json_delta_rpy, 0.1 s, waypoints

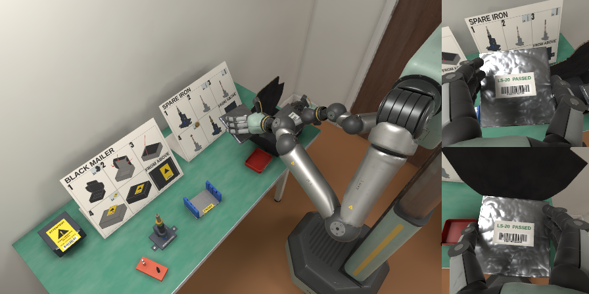R 479 -2 177, 79 -1 -62, 9 -99 13, 114, tips 0 -73 145, 23 52 148, 0 58 147, -23 64 146. L 556 259 306, 83 -14 -54, -26 -95 -15, 111, tips 0 70 144, 23 -59 147, 0 -59 147, -23 -68 146. Base. Camera 33 977 1232, 41 -47 -78, -75 -66 0

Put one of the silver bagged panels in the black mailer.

{"right": {"position": {"x": -0.2, "y": 1.1, "z": 0.2}, "rotation": {"roll": -0.3, "pitch": -0.1, "yaw": 0.3}, "grip": 0.78, "thumb": {"thumb_x": 0.0, "thumb_y": 2.2, "thumb_z": 0.8}, "index": {"index_x": 0.0, "index_y": 5.5, "index_z": -1.0}, "middle": {"middle_x": 0.0, "middle_y": -0.4, "middle_z": 0.0}, "ring": {"ring_x": 0.0, "ring_y": -6.9, "ring_z": 0.9}}, "left": {"position": {"x": -0.4, "y": 1.9, "z": -0.2}, "rotation": {"roll": -0.2, "pitch": 0.0, "yaw": 0.0}, "grip": 0.76, "thumb": {"thumb_x": 0.0, "thumb_y": -6.4, "thumb_z": 2.1}, "index": {"index_x": 0.0, "index_y": -0.3, "index_z": 0.0}, "middle": {"middle_x": 0.0, "middle_y": -0.3, "middle_z": 0.0}, "ring": {"ring_x": 0.0, "ring_y": 10.0, "ring_z": 2.5}}, "base": {"forward": 0.6, "left": -20.0, "turn_left": 0.0}}
